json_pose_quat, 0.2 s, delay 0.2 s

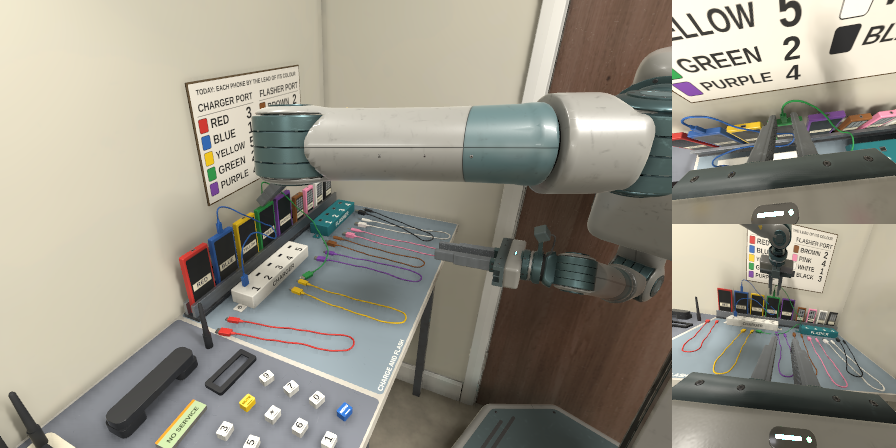R 371 133 113, 96 28 -10, 28 -96 1, 26. L 786 323 180, 66 24 -71, 34 -94 0, 27. Base. Camera 6 815 569, 64 -61 -46, -69 -72 -1
{"right": {"position": [0.371, 0.133, 0.113], "rotation": [0.091, -0.733, -0.106, -0.666], "gripper": 0.026}, "left": {"position": [0.786, 0.323, 0.180], "rotation": [0.067, -0.911, -0.161, -0.374], "gripper": 0.027}, "base": [0.000, 0.000, 0.000]}

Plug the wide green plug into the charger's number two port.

{"left": {"position": [0.783, 0.323, 0.181], "rotation": [0.067, -0.910, -0.161, -0.376]}}
